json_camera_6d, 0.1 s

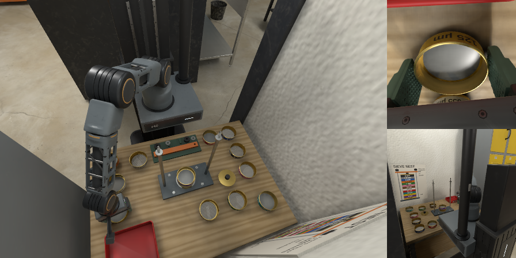R -296 320 704, -7 57 82, -90 32 -30, 81. Base. Camera 807, 8 -57 -82
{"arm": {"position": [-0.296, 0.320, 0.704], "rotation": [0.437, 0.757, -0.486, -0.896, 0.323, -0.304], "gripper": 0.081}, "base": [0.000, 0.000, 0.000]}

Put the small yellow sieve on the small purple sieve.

{"arm": {"position": [-0.296, 0.317, 0.699], "rotation": [0.437, 0.757, -0.486, -0.896, 0.323, -0.304], "gripper": 0.071}, "base": [0.000, 0.000, 0.000]}
